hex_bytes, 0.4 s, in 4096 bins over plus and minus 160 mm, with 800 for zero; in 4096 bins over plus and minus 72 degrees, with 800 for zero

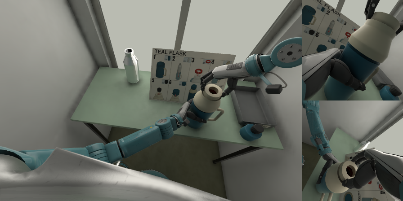R 245 375 304, 0 100 0, -85 1 53, 58, tips 14 11 124, 24 84 125, 6 84 125. L 247 531 292, 95 30 -2, -2 1 -100, 96, tips 16 0 126, 21 -116 116, 5 -114 123. Camera 642, 0 83 56, 100 0 0

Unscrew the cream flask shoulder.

8018097F98037FB3638BB7F476083480C85380D80385180F8008008008008008001DC800800800800800800800800800
